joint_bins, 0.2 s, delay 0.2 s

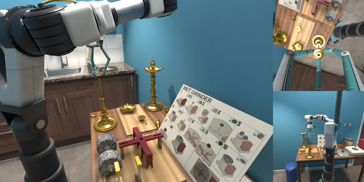R joints 110 42 -98 121 -76 87 138, 364 -86 327, 0 0 -100, -49 87 0, 35, tips 0 -24 199, 22 12 199, -20 12 199. Torso joints 406. Base. Camera -297 -558 509, 87 34 -35, 34 -94 -5

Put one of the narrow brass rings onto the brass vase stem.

119 128 123 131 117 121 130 29 128 128 128 128 128 128 128 128 128 128 128 128 128
